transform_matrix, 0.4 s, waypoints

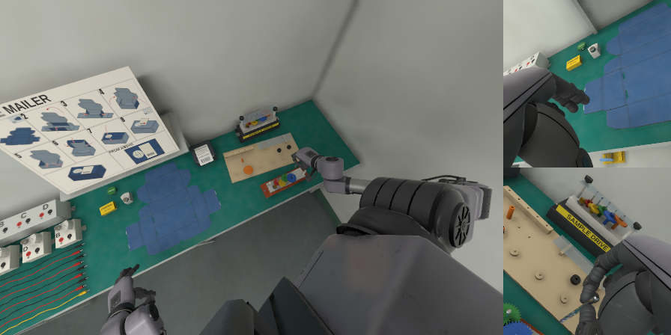R 244 -434 960, 7 -3 -100, 95 -31 8, 0, tips 15 37 108, 21 52 109, 5 45 63, -12 42 56, -28 39 51. L 381 347 1005, 0 0 -100, -100 0 0, 96, tips 15 12 123, 26 -105 124, 5 -106 125, -16 -106 122, -40 -102 103. Base. Camera 197 -42 1729, 24 -27 -93, -74 -67 0
right matrix: 0.307 0.949 0.071 0.244 0.952 -0.306 -0.026 -0.434 -0.003 0.075 -0.997 0.960; gripper: 0.000; thumb: 0.015 0.037 0.108; index: 0.021 0.052 0.109; middle: 0.005 0.045 0.063; ring: -0.012 0.042 0.056; little: -0.028 0.039 0.051
left matrix: -0.001 -1.000 -0.001 0.381 -1.000 0.001 -0.003 0.347 0.003 0.001 -1.000 1.005; gripper: 0.096; thumb: 0.015 0.012 0.123; index: 0.026 -0.105 0.124; middle: 0.005 -0.106 0.125; ring: -0.016 -0.106 0.122; little: -0.040 -0.102 0.103
base: 0.000 0.000 0.000

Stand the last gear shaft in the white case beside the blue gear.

right matrix: 0.308 0.949 0.066 0.226 0.951 -0.308 -0.020 -0.438 0.002 0.069 -0.998 0.959; thumb: 0.016 0.042 0.106; index: 0.021 0.047 0.106; little: -0.027 0.039 0.051
left matrix: 0.000 -1.000 0.001 0.381 -1.000 0.000 0.000 0.348 0.000 -0.001 -1.000 1.005
